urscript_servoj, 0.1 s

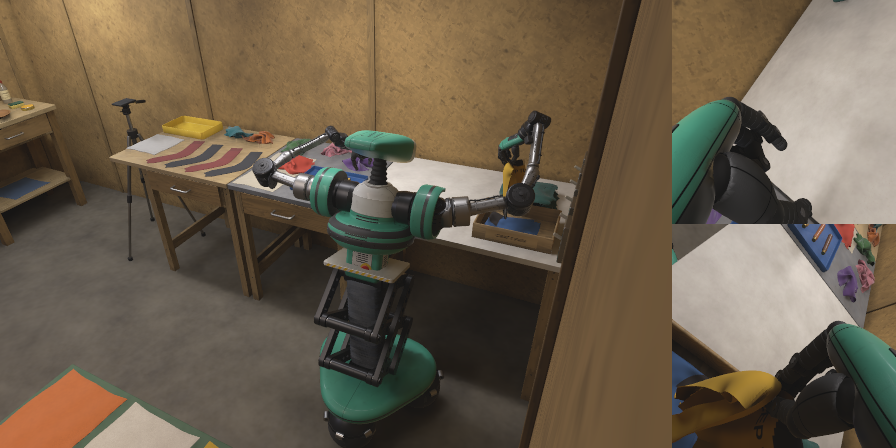R joints 121 69 -68 76 119 -110 -71, 491 -392 288, 18 -8 -98, 0 100 -8, 0, tips 16 38 124, 21 52 126, 5 52 125, -13 47 122, -28 49 109. L joints 58 93 -17 132 102 -61 10, 447 227 201, 14 -10 -99, -81 57 -17, 33, tips 15 -13 125, 15 -80 126, 6 -43 74, -10 -40 66, -22 -39 60. Torso joints 142. Base. Camera -1395 -652 1164, 74 42 -53, 46 -89 -5
servoj([2.1095, 1.1999, -1.1802, 1.3244, 2.0842, -1.9185, -1.2315]) # right
rq_move(255) # right
set_thumb([0.016, 0.038, 0.124]) # right
set_index([0.021, 0.052, 0.126]) # right
set_middle([0.005, 0.052, 0.125]) # right
set_ring([-0.013, 0.047, 0.122]) # right
set_little([-0.028, 0.049, 0.109]) # right
servoj([1.0081, 1.6162, -0.3006, 2.3097, 1.7796, -1.0651, 0.1670]) # left
rq_move(167) # left
set_thumb([0.015, -0.013, 0.125]) # left
set_index([0.015, -0.080, 0.126]) # left
set_middle([0.006, -0.043, 0.074]) # left
set_ring([-0.010, -0.040, 0.066]) # left
set_little([-0.022, -0.039, 0.060]) # left
set_torso([0.142])
set_base([0.000, 0.000, 0.0000])

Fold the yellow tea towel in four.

servoj([2.1390, 1.1637, -1.2258, 1.3541, 2.1203, -1.8534, -1.1725]) # right
rq_move(254) # right
set_thumb([0.019, 0.069, 0.109]) # right
set_index([0.019, 0.033, 0.117]) # right
set_middle([0.005, 0.042, 0.120]) # right
set_ring([-0.013, 0.048, 0.122]) # right
set_little([-0.028, 0.050, 0.109]) # right
servoj([1.0087, 1.6216, -0.2874, 2.3094, 1.7900, -1.0685, 0.1664]) # left
rq_move(166) # left
set_middle([0.006, -0.043, 0.075]) # left
set_little([-0.021, -0.039, 0.059]) # left
set_torso([0.140])
set_base([0.000, 0.000, 0.0002])
